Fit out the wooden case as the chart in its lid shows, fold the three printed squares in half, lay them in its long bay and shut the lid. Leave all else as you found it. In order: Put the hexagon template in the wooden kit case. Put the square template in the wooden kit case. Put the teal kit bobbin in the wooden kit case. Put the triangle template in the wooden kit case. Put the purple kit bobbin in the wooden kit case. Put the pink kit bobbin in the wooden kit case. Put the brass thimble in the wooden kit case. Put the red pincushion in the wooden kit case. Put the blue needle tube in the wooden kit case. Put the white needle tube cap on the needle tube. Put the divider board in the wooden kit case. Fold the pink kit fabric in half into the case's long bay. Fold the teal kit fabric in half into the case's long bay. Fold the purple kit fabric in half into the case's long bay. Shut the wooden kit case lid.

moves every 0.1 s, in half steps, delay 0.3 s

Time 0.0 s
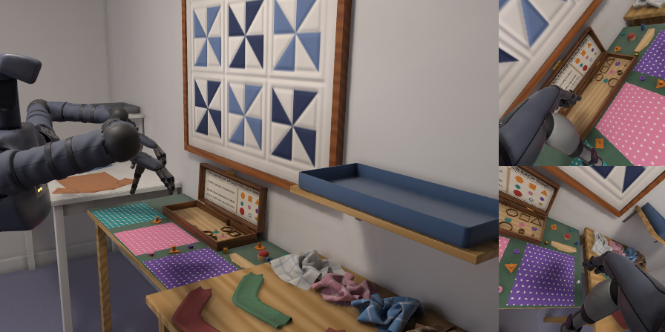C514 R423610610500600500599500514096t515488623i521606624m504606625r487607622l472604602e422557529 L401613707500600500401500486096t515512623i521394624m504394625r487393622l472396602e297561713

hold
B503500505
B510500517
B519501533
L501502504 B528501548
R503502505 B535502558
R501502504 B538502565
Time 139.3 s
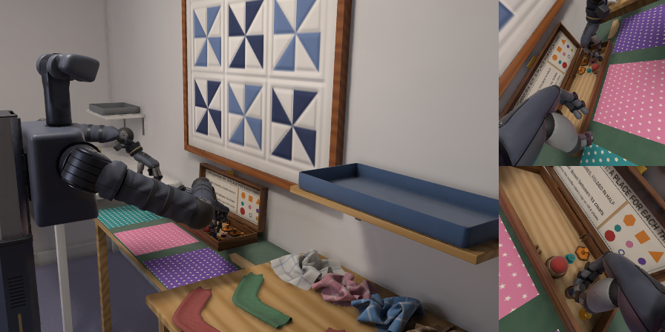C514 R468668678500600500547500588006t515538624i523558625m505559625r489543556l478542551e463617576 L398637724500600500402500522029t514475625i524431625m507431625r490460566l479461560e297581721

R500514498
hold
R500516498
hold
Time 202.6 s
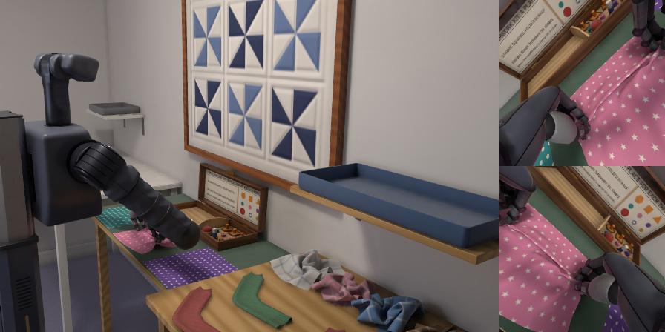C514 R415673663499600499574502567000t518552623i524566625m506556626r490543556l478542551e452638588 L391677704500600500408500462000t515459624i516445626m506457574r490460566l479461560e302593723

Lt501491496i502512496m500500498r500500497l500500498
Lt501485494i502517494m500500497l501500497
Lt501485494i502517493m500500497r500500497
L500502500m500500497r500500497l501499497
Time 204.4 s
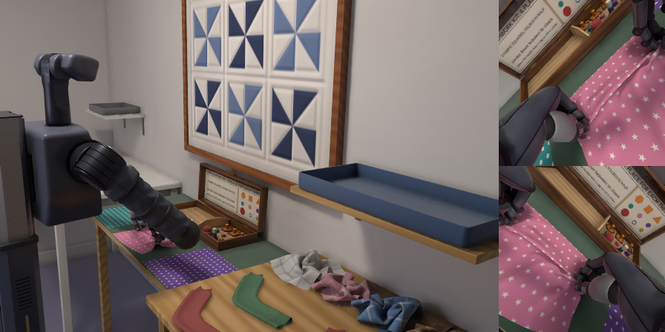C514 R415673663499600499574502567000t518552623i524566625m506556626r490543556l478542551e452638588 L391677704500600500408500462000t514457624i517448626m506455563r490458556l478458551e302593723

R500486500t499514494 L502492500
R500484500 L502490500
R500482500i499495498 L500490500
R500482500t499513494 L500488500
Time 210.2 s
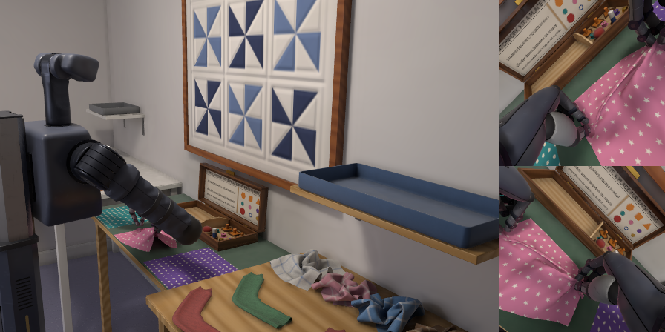C514 R415663664499600499574502567000t519553623i524566625m505555625r490543556l478542551e452636592 L392671703501600498408500462000t514465624i517445627m506456573r490460565l479461559e300590723

L507500493494502497500t501500500i500498499
L505500493494500497500i499500500
L503500493
L506500491496500497500
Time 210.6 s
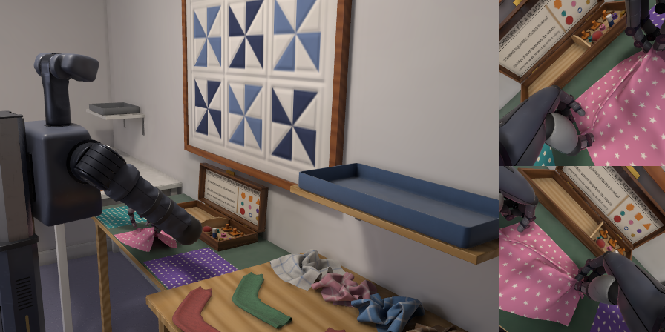C514 R415663664499600499574502567000t519553623i524566625m505555625r490543556l478542551e452636592 L393672701502600495407500462020t515477624i516429626m506456574r490460566l478461560e301591723

L508502491494500497500
L505502493
L503506494498500500500t500499500
L500510498
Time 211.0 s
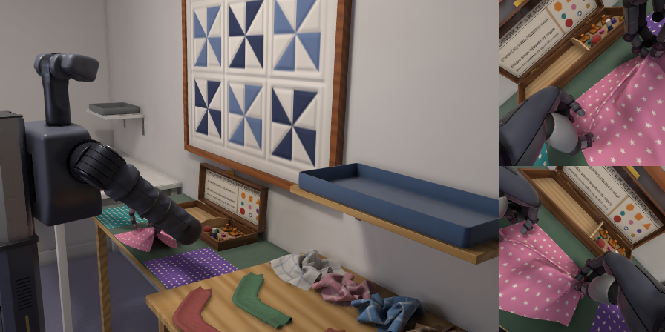C514 R415663664499600499574502567000t519553623i524566625m505555625r490543556l478542551e452636592 L395672700504600492407500462019t515477624i515429626m506456574r490460566l478461560e301591723

L500514500
L500514500
L500512500
L500512500
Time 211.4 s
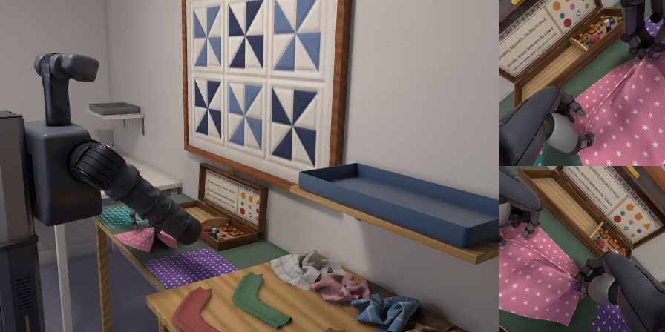C514 R415663664499600499574502567000t519553623i524566625m505555625r490543556l478542551e452636592 L395673699504599490407500462018t515476624i515429626m506456574r490460566l478461560e302592723

L500512500
L500512500
hold
hold
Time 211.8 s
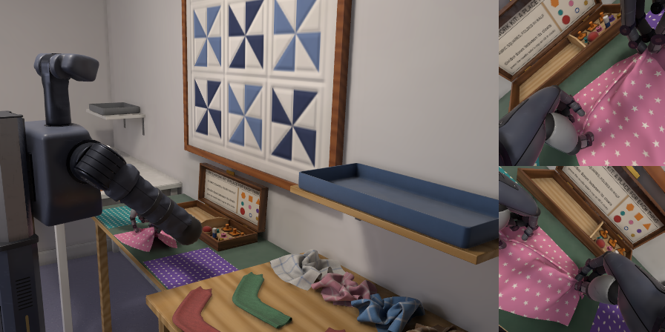C514 R415663664499600499574502567000t519553623i524566625m505555625r490543556l478542551e452636592 L395676699504599490408500462018t515476624i515429626m506456574r490460566l478461560e303594723

Lt500496500i500506499
Li501508499
Lt500496500
Lt500496500i500505500
Lt500496500i500504500
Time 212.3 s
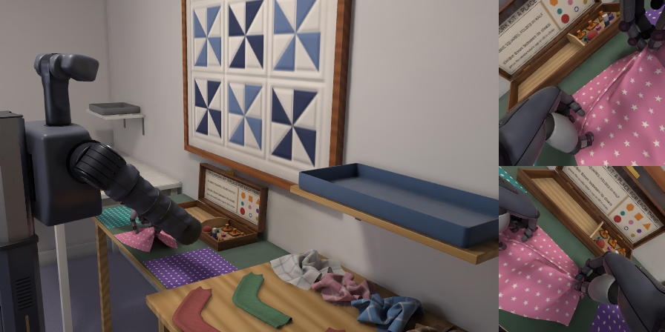C514 R415663664499600499574502567000t519553623i524566625m505555625r490543556l478542551e452636592 L395677699504599490407500462017t515475624i515430626m506456574r490460566l478461560e303595723

Lt500496500i500504500
Lt500496500i501505500
Lt500495500i501505500
Lt500495500i501505500
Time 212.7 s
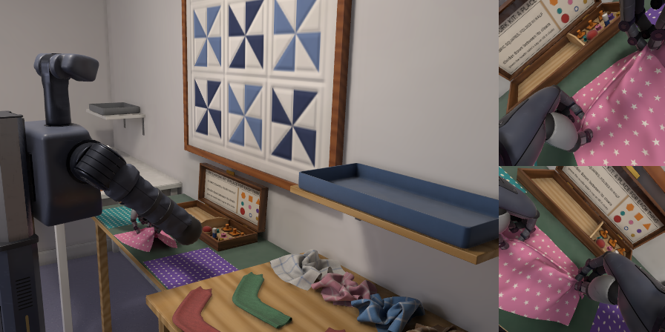C514 R415663664499600499574502567000t519553623i524566625m505555625r490543556l478542551e452636592 L395677699504599490407500462008t515471624i515438625m506456574r490460566l478461560e303595723

Lt499495500i500505500
Lt500495500i500505500
Lt500495500i501505499
Lt500494500i501506499
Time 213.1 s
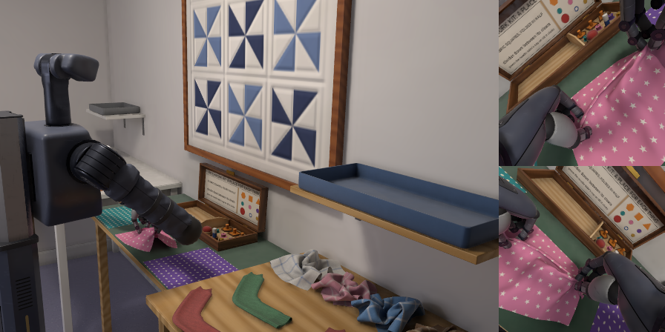C514 R415663664499600499574502567000t519553623i524566625m505555625r490543556l478542551e452636592 L395677699504599490407500462001t515466625i516444626m506456574r490460566l478461560e303595723

Lt500493499
Lt500494498i500504499
Lt501488496i501509497m500500499r500500499l501500499
Lt501483494i502515495m500500497r500500497l501500497
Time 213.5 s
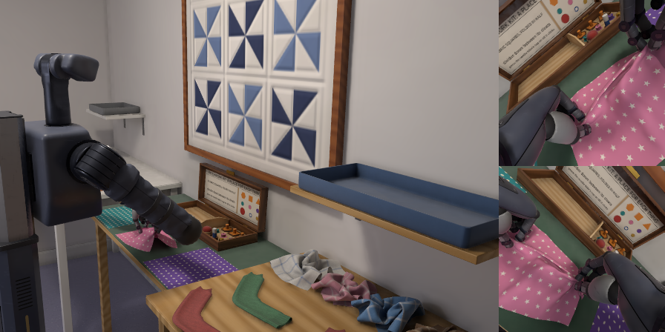C514 R415663663499600499574502567000t519553623i524566625m505555625r490543556l478542551e452636592 L395677699504599490407500462000t515462625i517447626m506456574r490460566l478461560e303595723

Lt502481493i503516493
Lm500500497r500500497l501500497
Lt502479493i503517493m500500497r500500497
Lm500500497l501500498
Lm500500497r500500497l500500498
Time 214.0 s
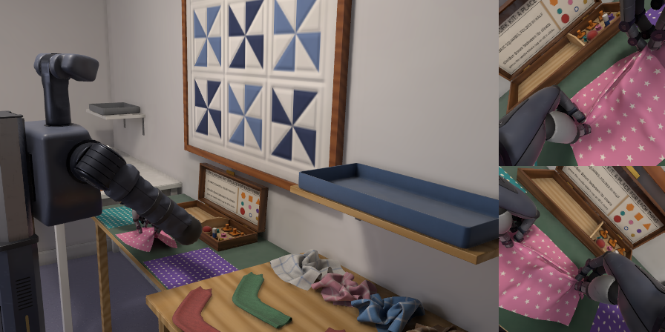C514 R415663663499600499574502567000t519553623i524566625m505555625r490543556l478542551e452636592 L395677699504599490407500462000t515462626i517449625m506456572r490460564l479461557e303595723

L500502498t501479493m500500497l500500498
Lm500500497r500499497l500500498
Lm500500497l500499498
Lm500500497r500499498
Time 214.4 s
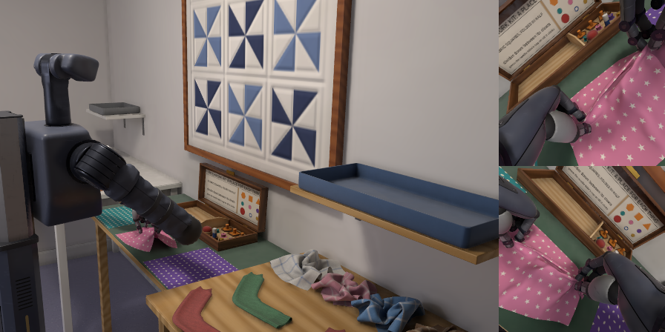C514 R415663663499600499574502567000t519553623i524566625m505555625r490543556l478542551e452636592 L395677699504599490407500462000t516461626i518448626m506456568r490460561l479461555e303595723

Lm500499498r500499498l500499499
Ll500499499
Lr500499499l500499499
Lr499498499
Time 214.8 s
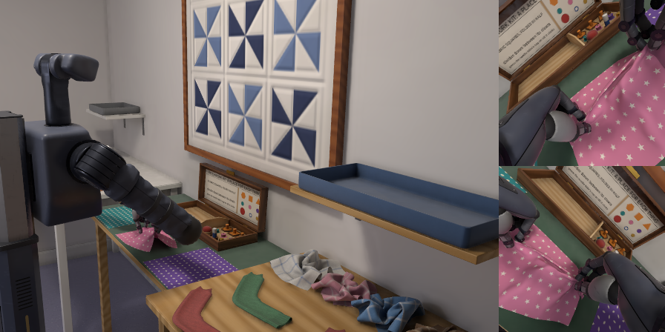C514 R415663663499600499574502567000t519553623i524566625m505555625r490543556l478542551e452636592 L395677699504599490408500462000t516460626i518447626m506456565r490459558l479460552e303595723

L502500500l500499500
R502492500504500503500 L502490500
R504484501506500503500 L502478502
R506480501507500503500 L501466504e493476503
R507476505507500503500 L501458506
R508474510506500501500e511486504 L500456508
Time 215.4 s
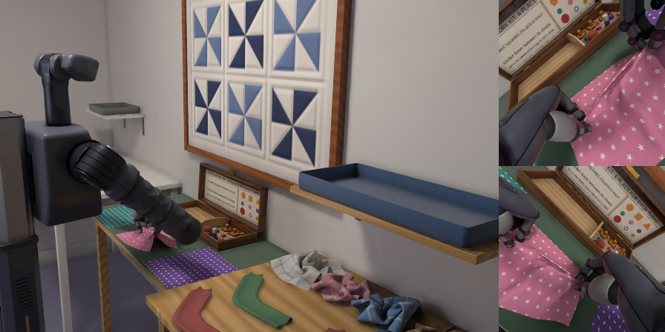C514 R415663664498600500574501567000t519553623i524566625m505555625r490543556l478542551e452636591 L395677699504599490407500462000t516460626i518447626m506455563r490457556l478458551e303594723

R510474512504500499500 L501456506
R510476512505500497500 L502456509
R510476514505500495500 L504456511
R510478514 L508458512500500498500
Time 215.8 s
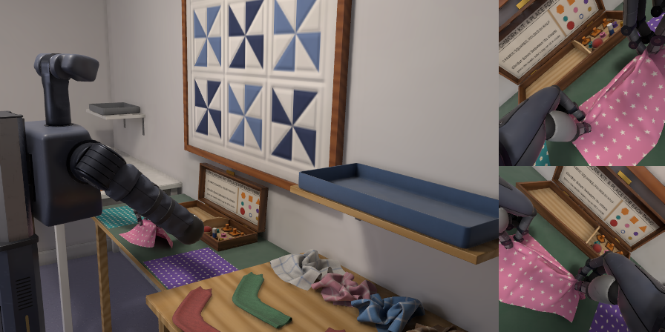C514 R417657665496600505574499568000t519553623i524566625m505555625r490543556l478542551e454634591 L395668700504599490408500462000t516460626i518447626m506455563r490457556l478458551e301589723

R510478514503500496500 L509460516501500496500
R510478514505500497500 L510462520501500494500
R507478516505500497500 L512462521503500493500
R507478516503500496500 L512464521503500493500
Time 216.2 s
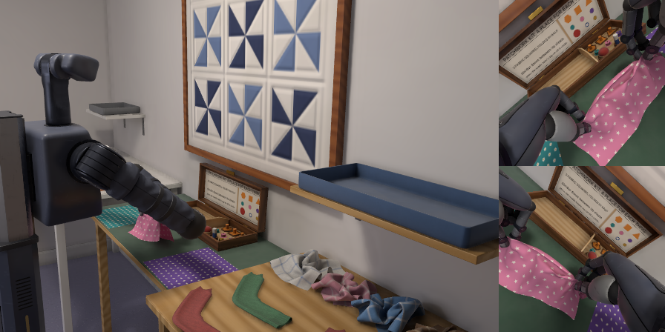C514 R419652668499600508574496567000t519553623i524566625m505555625r490543556l478542551e455632593 L396659702505599491408501462000t516460626i518447626m506455563r490457556l478458551e299585723

R510476514503500494500 L512464521503500494500
R511476514505500495500 L514466523503500494500
R510478514 L514466523503500493500
R508480514503500496500 L512468521503500493500
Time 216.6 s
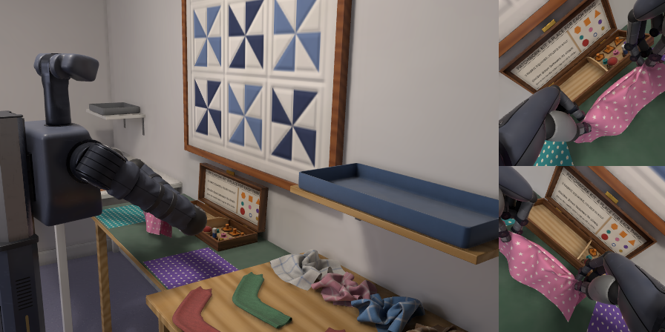C514 R421647672501599511574492567000t519553623i524566625m505555625r490543556l478542551e456629596 L399650707510599493408506462000t516460626i518447626m506455563r490457556l478458551e296583722

R508482512503500496500 L511472518501500494500
R506486509 L510478514501500496500
R505490505502500498500 L506486509
L503494505500500498500
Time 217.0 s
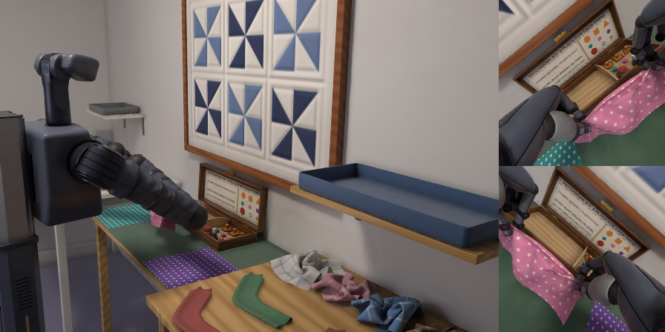C514 R423643675504599513573488567000t519553623i524566625m505555625r490543556l478542551e456627598 L402643712515599495408512462000t516460626i518447626m506455563r490457556l478458551e295581722

hold
hold
hold
R500500500
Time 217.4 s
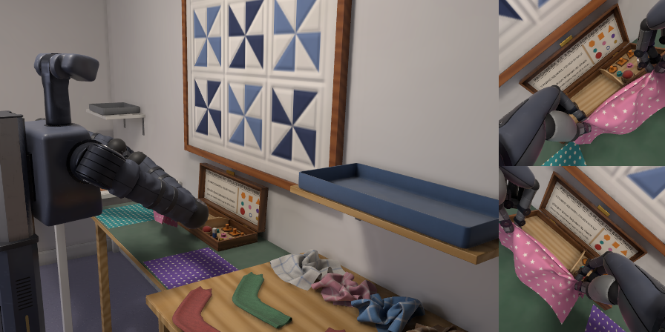C514 R424640676506599515573486567000t519553623i524566625m505555625r490543556l478542551e457625599 L404640714517599495408513462000t516460626i518447626m506455563r490457556l478458551e295580722

hold
hold
hold
hold
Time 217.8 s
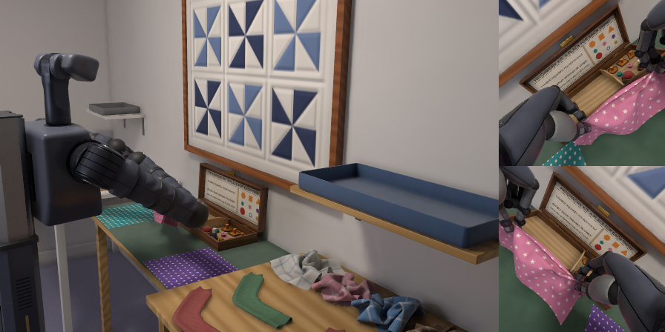C514 R424640676506599515573486567000t519553623i524566625m505555625r490543556l478542551e457625599 L404640714517598495408514462000t516460626i518447626m506455563r490457556l478458551e295581722

hold
hold
hold
hold
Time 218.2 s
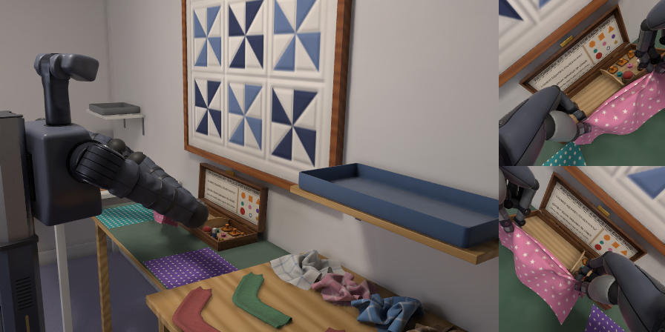C514 R424640676506599515573486567000t519553623i524566625m505555625r490543556l478542551e457625599 L404640714517598495408514462000t516460626i518447626m506455563r490457556l478458551e295581722

hold
hold
hold
hold
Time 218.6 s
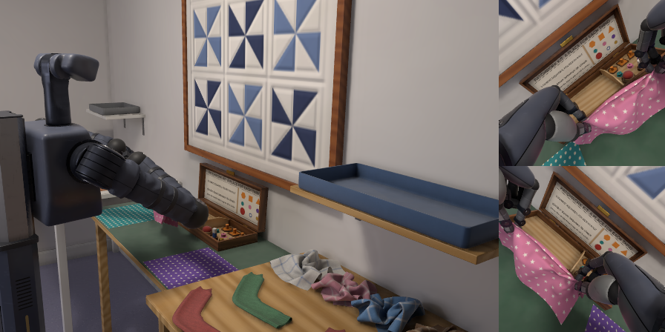C514 R424640676506599515573486567000t519553623i524566625m505555625r490543556l478542551e457625599 L404640714517598495408514462000t516460626i518447626m506455563r490457556l478458551e295581722

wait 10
R506500509e503492505 L506498509502500498500e504492501
R512500523503500496500e507488505 L512498521503500496500
R520500534505500495500 L518500532503500494500
R525500539507500493500 L523500541503500493500
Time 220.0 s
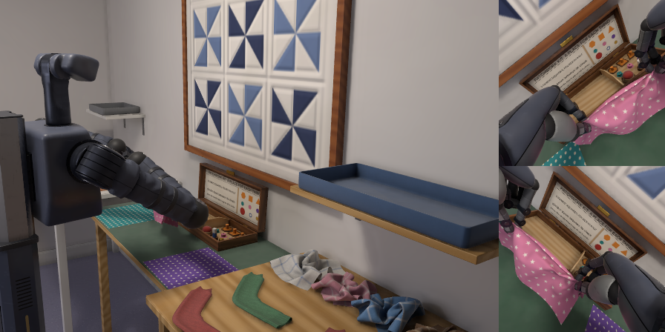C514 R424640676506599515573486567000t519553623i524566625m505554625r490543556l478542551e457625599 L404640715517598495408514462000t516460626i518447626m506455563r490457556l478458551e295581722

R526500544507500493500 L524498545504498491500
R526500544505498493500 L524498543504498491500
R526500544507498493500 L525500541504500491500
R527500542507500493500 L526498544504500491500
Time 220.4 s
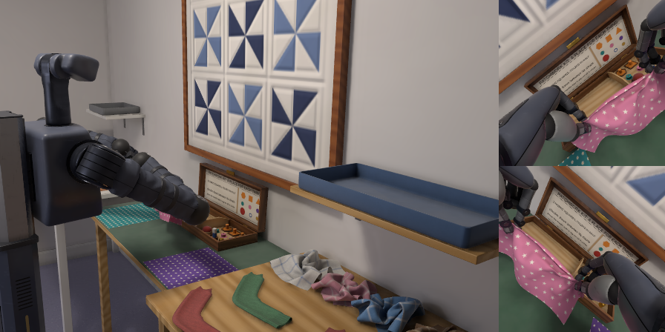C514 R428640683509598518572481566000t519553623i524566625m505554625r490543556l478542551e458623601 L408640721521598497409519463000t516460626i518447626m506455563r490457556l478458551e297580722

R527500542507500493500 L524498543504498491500
R526498544507500493500e502486513 L524498543504498491500
R526500544507500493500 L524500543504500491500
R527502542507498493500 L526500544506500491500
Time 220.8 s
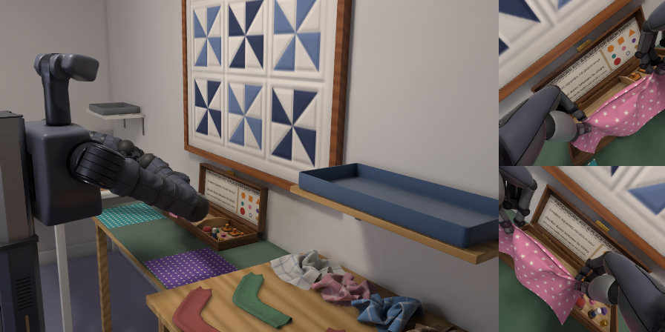C514 R435640694515596523571474566000t519553623i524566625m505554625r490543556l478542551e457621603 L415639732529596500411527463000t516460626i518447626m506455563r490457556l478458551e300581723

R529502538507498493500 L529502540506498491500e527500507
R534504537507500493500e497498504 L534504537504498491500e531502508
R536508535507500493500e499492506 L536506535504500491500e533510506
R536510533507500493500 L536510533503500493500e535512507
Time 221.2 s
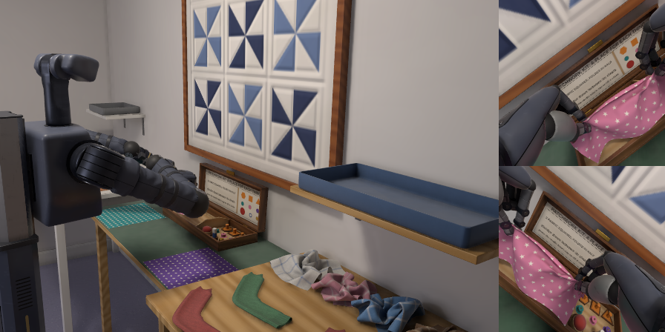C514 R441641703519594527569468565000t519553623i524566625m505554625r490543556l478542551e457619606 L420639740534594503413533463000t516461626i518448626m506455563r490457556l478458551e305582725

R539510532507500493500e499496504 L536510533503500493500e536516505
R539510532507500493500 L536506533503500493500e534518503
R537508532507500493500 L537506532504500491500e536516503
R535514529505500493500 L537512532504500491500
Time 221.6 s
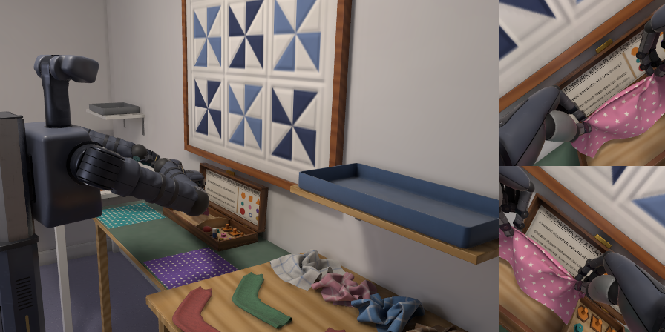C514 R450643712524592532567460563000t519553623i524566625m505554625r490543556l478542551e457618608 L429641749541591506416540464000t516461626i518448626m506455563r490457556l478458551e312583726

R539514530505500495500 L539514532503500493500
R541514530507500495500 L539516530503498494500
R538522526 L536522525503498494500
R534526523505500497500 L536522523503500494500
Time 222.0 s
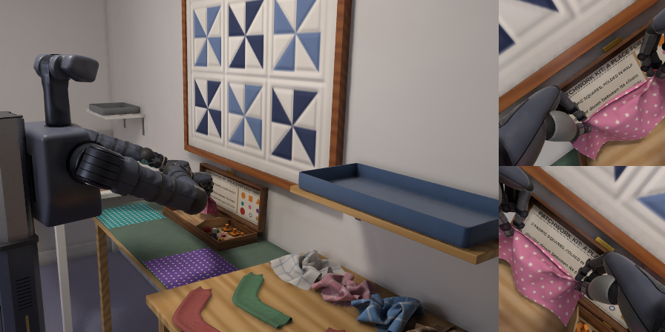C514 R458645719529589536565455561000t519553623i524566625m505554625r490543556l478542551e455617609 L437643757546588508418546465000t516461626i518448626m506455563r490457556l478458551e321586727

R533526521e490496510 L532524523503500496500
R529526518 L531524520
R522520514502500498500 L522522512
R513516507 L513514509
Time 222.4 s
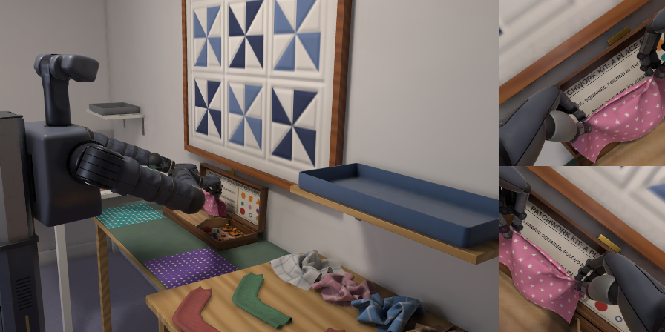C514 R467650725531587539564451560000t519553623i524566625m505554625r490543556l478542551e453618611 L446648762550586509420549466000t516461626i518448626m506455563r490457556l478458551e331589726

R506506503
hold
hold
hold
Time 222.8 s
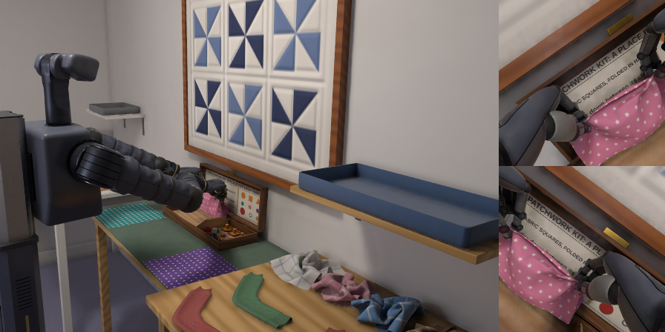C514 R471654727531586539563450559000t519553623i524566625m505554625r490543556l478542551e451617613 L450652765550586510420550466000t516461626i518448626m506455563r490457556l478458551e339590725

hold
hold
hold
hold
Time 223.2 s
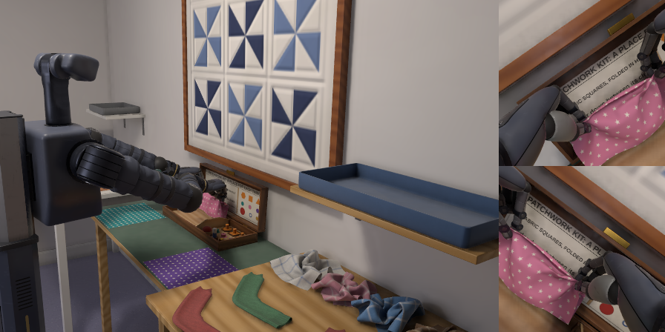C514 R471654728531586540563450559000t519553623i524566625m505554625r490543556l478542551e451617614 L450652765550586510420550466000t516461626i518448626m506455563r490457556l478458551e340590725

hold
hold
hold
hold
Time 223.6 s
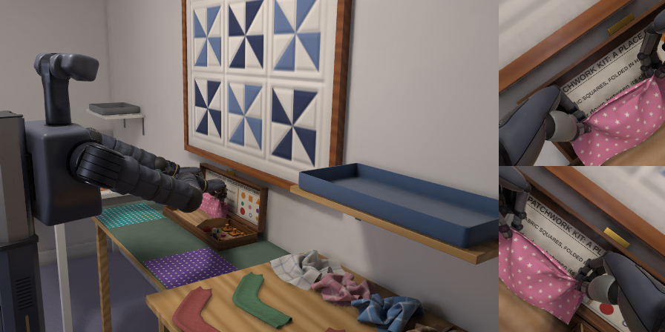C514 R471654728531586540563450559000t519553623i524566625m505554625r490543556l478542551e451617614 L450652765550586510420550466000t516461626i518448626m506455563r490457556l478458551e340590725

hold
R495502495 L495502495
R487504491 L489504492
R482506488 L480508488
R478506486 L476508485
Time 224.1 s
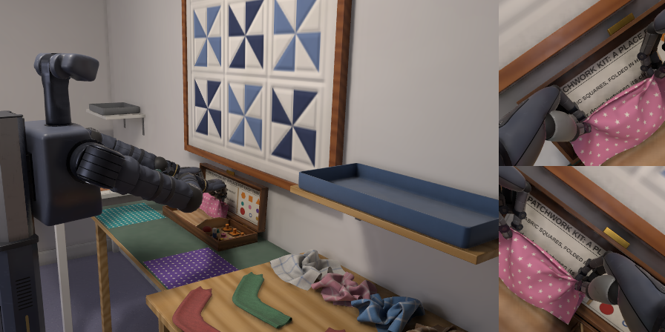C514 R471654727531586540563450559000t519553623i524566625m505554625r490543556l478542551e451617614 L450652765550586510420550466000t516461626i518448626m506455563r490457556l478458551e340590725

R476508485 L474510485
R478510486 L477510483
R478512486 L477512483
R478514486 L476514485
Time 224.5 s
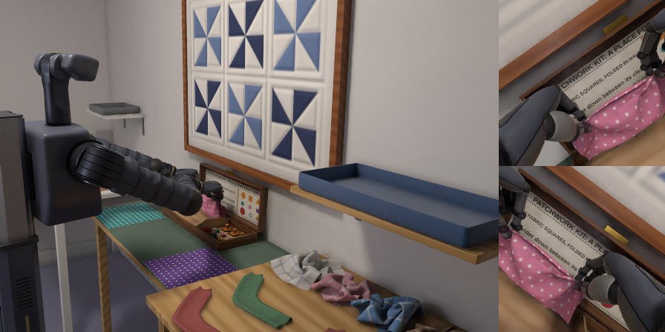C514 R467655725531586540563450559000t519553623i524566625m505554625r490543556l478542551e451619612 L445654762550586510420550466000t516461626i518448626m506455563r490457556l478458551e333594725

R478514486e501508494 L476516485
R478514486 L476516485
R480514488 L478516486
R480518488 L480518486
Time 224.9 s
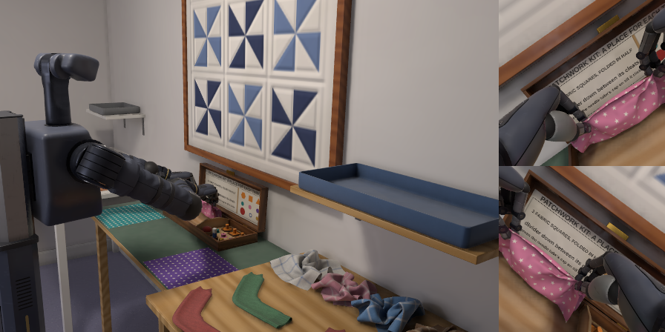C514 R462658722532586540563450559000t519553623i524566625m505554625r490543556l478542551e451622610 L440656759550586510420550466000t516461626i518448626m506455563r490457556l478458551e326600724

R480518486 L481520484
R480516486 L480520486
R482518488 L480520488
R484518489 L482522488
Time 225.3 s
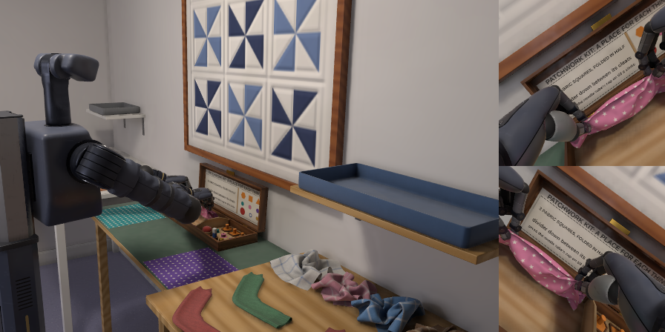C514 R458661719531586540563450559000t519553623i524566625m505554625r490543556l478542551e450625608 L436660756550586510420550466000t516461626i518448626m506455563r490457556l478458551e320606723

R482520488 L484524489
R482520488 L484524489
R483520491 L484522489
R485518491e496504499 L485520491
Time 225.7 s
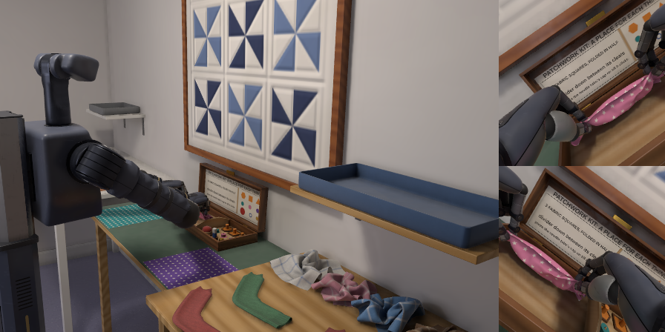C514 R453665716531586540563450559000t519553623i524566625m505554625r490543556l478542551e449628606 L431665753550586510420550466000t516461626i518448626m506455563r490457556l478458551e315611721

R491514494 L489516494
R497508495 L493510495
R496506497
hold
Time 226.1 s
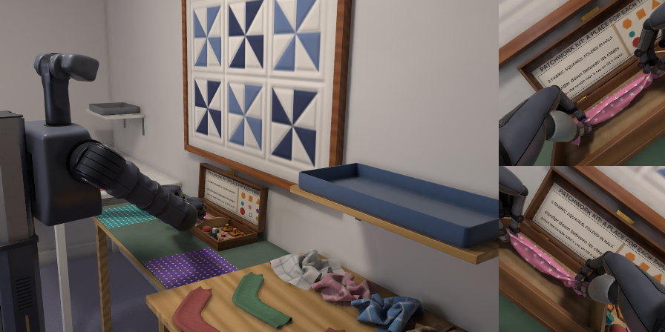C514 R450669714531586539563450559000t519553623i524566625m505554625r490543556l478542551e448630605 L428669751550586510420550466000t516461626i518448626m506455563r490457556l478458551e312615718

L500500500
hold
hold
hold
hold
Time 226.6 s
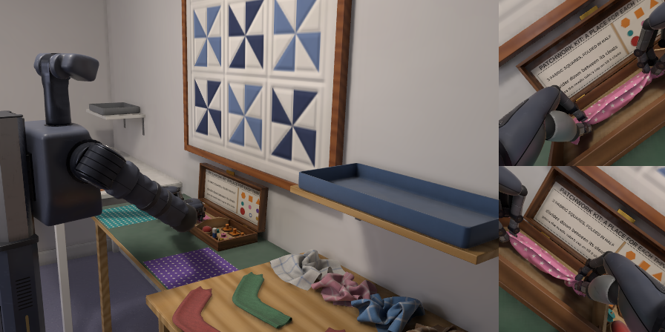C514 R449671714531586539563450559000t519553623i524566625m505554625r490543556l478542551e447631605 L427671751550586510420550466000t516461626i518448626m506455563r490457556l478458551e311616718

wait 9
Rt498508497m501494497r500500501l500500501 Lt500483494i501515494m500500501r500500501l501501501
R500498498t497494500i499496499m501501498r500500503l501498504 L500498500t500495497i499504498m500501505r500500503
Rt497482501i500497500m501508500r500499505l501498506 Lt500507498i499492499m500501509r500502507l501503505
R500496500t496478501i500498500m500509500r500498505l501498506 L498496498t500510499i498488500m500499507r500502508l500502505
Rt496477501i500500501m500510501l500499504 Lt500511499i498487499m500500503
R498496500t498489501m500504501r500500502 L498496500t500506500i499493500m500500502r500501503l500500502
R493492495t500497500m500501500r500500502l500500502 L494492497i500498500l501500502
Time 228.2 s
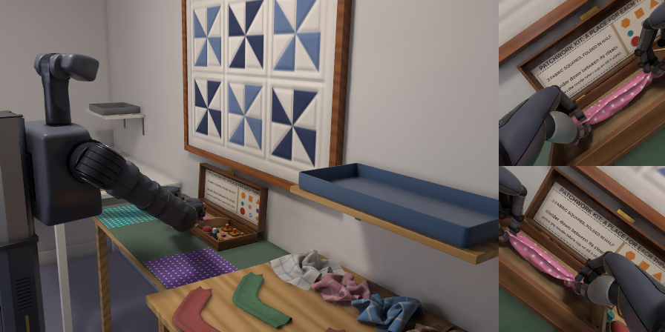C514 R449670714531586539563450559000t519548623i523564625m506556624r490543559l479540555e448631605 L427671751550586510420550466000t515462625i516447625m506456568r490458559l479460553e311616718

R489488492t500501500r500500502 L491488494t500500501m500500502r500500501
R487488491r500500502 L487488491i500501500l501500502
R489488492r500500502 L487488491t500499500
R489488494r500499501 L487486491l500500501
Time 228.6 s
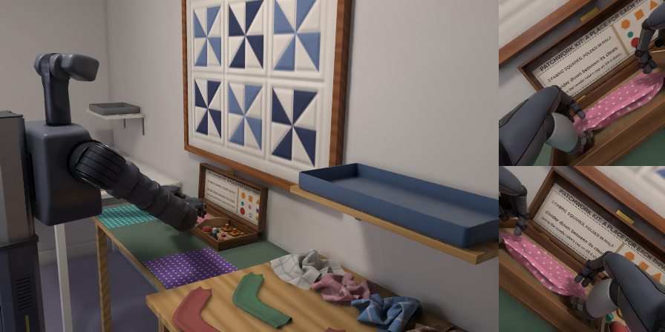C514 R449669714531586539563450559022t515528624i524564625m506565625r490541563l479539559e448630605 L426669750550586510420550466011t515471624i515435625m506456573r490460565l478461558e310615718

R487486493r500499501 L489486492
R485482491495500503500 L489482492499500504500
R486478489491502506500 L485478491498500510500
R482468488488502510500 L482468488495500515500
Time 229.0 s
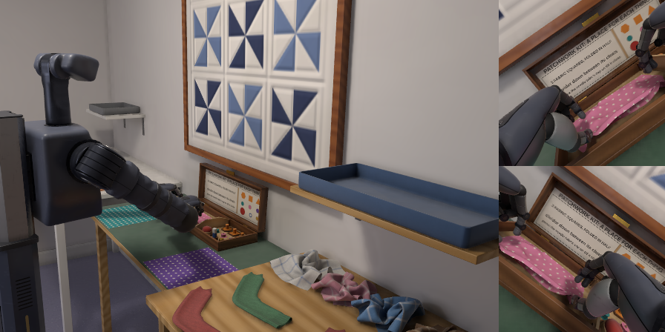C514 R446667712531586539563450559021t515529624i524564625m506565625r490541566l479539560e448631604 L424667749550586510420550466010t515471624i515435625m506456574r490460566l479461559e306615717

R476462487485502513500e508480514 L477462483494500519500
R474460485483502515500 L475460483494500521500
R474460485483502515500 L475460481493500523500
R474462485483500513500 L477462483494500521500
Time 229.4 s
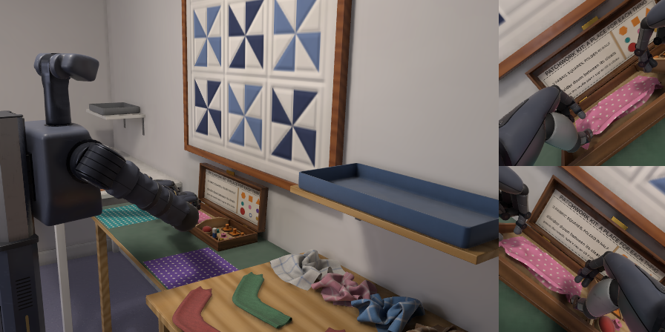C514 R443662710528590534566456561021t515529624i524564625m506565625r490540566l479539560e449629605 L420662746544589508417544465010t515471624i515435625m506456574r490460566l479461559e304608719

R478466488486500511500 L478466486496500520500
R483474491488502510500 L484474487497502514500
R489482494493502507500 L489482492496502509500
L495492495
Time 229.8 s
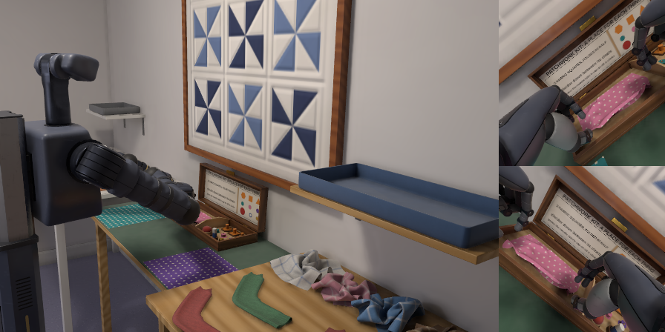C514 R437653706518596523570472565021t515529624i524564625m506565625r490540566l479539560e450625608 L414653743529596505412529463010t515471624i515435625m506456574r490460566l479461559e301597722

R500498498
hold
R500500500
hold
